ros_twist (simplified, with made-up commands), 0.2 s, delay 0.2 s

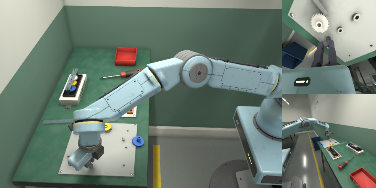R 741 209 38, 12 -6 -99, -50 -87 0, 14. Base. Camera 555 698 741, 3 -76 -65, -100 -4 0

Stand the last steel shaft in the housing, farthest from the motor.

twist: {linear: {x: 0.002, y: 0.000, z: -0.002}, angular: {x: 0.00, y: 0.00, z: 0.00}}
gripper: {position: 0.000}
cmd_vel: {linear: {x: 0.000, y: 0.000}, angular: {z: 0.00}}
